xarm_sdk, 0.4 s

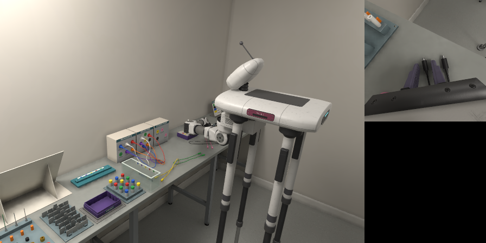R 563 -546 16, -46 -43 -77, -68 73 1, 29. Base. Camera -394 1360 966, 54 -76 -35, -80 -60 6
arm.set_servo_cartesian([563.4, -545.8, 16.3, 179.5, -39.2, -136.5])
arm.set_gripper_position(221)
base.move(0.0, 0.0, 0.0)

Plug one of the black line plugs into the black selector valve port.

arm.set_servo_cartesian([564.5, -545.4, 12.8, 179.2, -39.3, -136.2])
arm.set_gripper_position(0)
base.move(0.1, 0.0, 0.0)
